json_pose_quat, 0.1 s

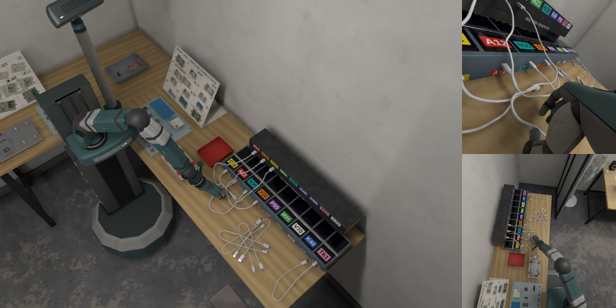R 569 343 13, -4 14 -99, 94 35 1, 15, tips 17 26 107, 17 67 108, 6 43 74. Base. Camera 1367 -139 1703, -46 34 -82, 63 78 -3
{"arm": {"position": [0.569, 0.343, 0.013], "rotation": [0.059, -0.566, -0.821, -0.047], "gripper": 0.015, "thumb": [0.017, 0.026, 0.107], "index": [0.017, 0.067, 0.108], "middle": [0.006, 0.043, 0.074]}, "base": [0.000, 0.000, 0.000]}

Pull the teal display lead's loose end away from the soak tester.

{"arm": {"position": [0.567, 0.345, 0.012], "rotation": [0.071, -0.577, -0.812, -0.051], "thumb": [0.018, 0.026, 0.106], "index": [0.017, 0.068, 0.108]}}
